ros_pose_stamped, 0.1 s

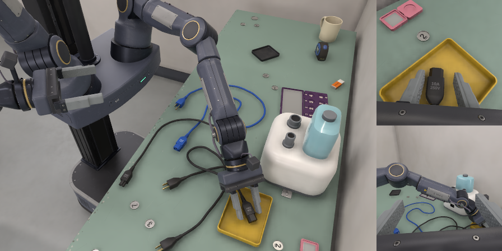R 342 -264 354, 60 80 -7, 80 -59 8, 110. L 731 -179 29, 56 -43 -71, -61 -79 0, 44. Camera 814 -590 782, -38 57 -73, 83 55 -1
right_pose: {position: {x: 0.3420, y: -0.2642, z: 0.3543}, orientation: {x: -0.641, y: -0.352, z: -0.621, w: 0.282}}
right_gripper: {position: 0.1100}
left_pose: {position: {x: 0.7308, y: -0.1791, z: 0.0294}, orientation: {x: 0.876, y: -0.296, z: 0.360, w: 0.122}}
left_gripper: {position: 0.0439}

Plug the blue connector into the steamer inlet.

right_pose: {position: {x: 0.3420, y: -0.2640, z: 0.3543}, orientation: {x: -0.641, y: -0.353, z: -0.621, w: 0.281}}
left_pose: {position: {x: 0.7290, y: -0.1772, z: 0.0397}, orientation: {x: 0.876, y: -0.296, z: 0.361, w: 0.121}}
